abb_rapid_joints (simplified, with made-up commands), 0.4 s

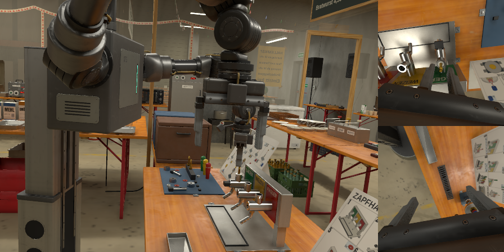R joints 140 47 -134 122 -70 25 -124, 437 -360 1169, 0 0 -100, 99 17 0, 110. L joints 98 32 -114 104 -69 2 155, 511 242 977, 0 0 -100, 11 99 0, 28. Torso joints 824. Base. Camera 409 -989 1287, -8 99 -15, 99 9 7
T_ROB_R: MoveAbsJ [140.3,47.1,-134.0,121.6,-70.0,25.3,-123.7], v10, fine, tool0;
T_ROB_R: g_MoveTo 110.0;
T_ROB_L: MoveAbsJ [98.3,31.8,-114.4,104.0,-68.9,2.0,154.9], v10, fine, tool0;
T_ROB_L: g_MoveTo 28.1;
Set_torso [824.2];
Set_base [0.0,0.0,0.0];

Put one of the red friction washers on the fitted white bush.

T_ROB_R: MoveAbsJ [140.2,47.0,-133.9,121.7,-70.0,25.2,-123.5], v10, fine, tool0;
T_ROB_L: MoveAbsJ [98.8,42.7,-117.2,119.3,-68.4,-4.4,158.0], v300, fine, tool0;
T_ROB_L: g_MoveTo 38.1;
